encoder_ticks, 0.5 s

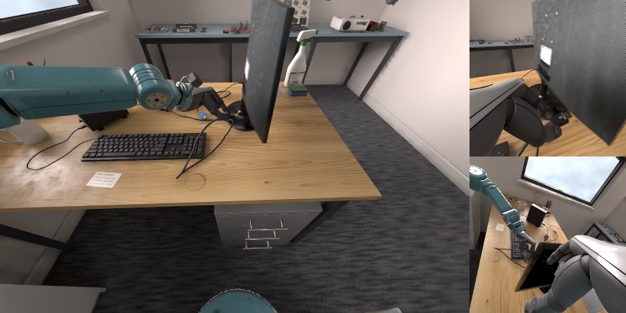R joints 128 37 -52 60 105 -108 -3, 553 -241 427, -19 18 -97, 68 73 0, 49, tips 15 3 125, 15 91 125, 6 44 74. L joints 120 27 -109 91 81 -25 81, 643 -24 156, -9 -66 -74, -99 15 -2, 7, tips 16 -31 124, 15 -60 126, 7 -45 62. Torso joints 144. Base. Camera 222 -8 441, 65 -7 -75, -10 -99 0
3501,2471,1454,2728,3247,816,2019,49,15,3,125,15,91,125,6,44,74,3417,2359,807,3081,2971,1766,2965,7,16,-31,124,15,-60,126,7,-45,62,144,0,0,2048

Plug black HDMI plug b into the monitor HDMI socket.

3502,2471,1455,2731,3248,816,2022,49,16,3,124,15,91,125,6,44,74,3418,2361,807,3084,2971,1766,2964,0,16,-49,118,18,-41,119,7,-45,62,144,107,-73,2127
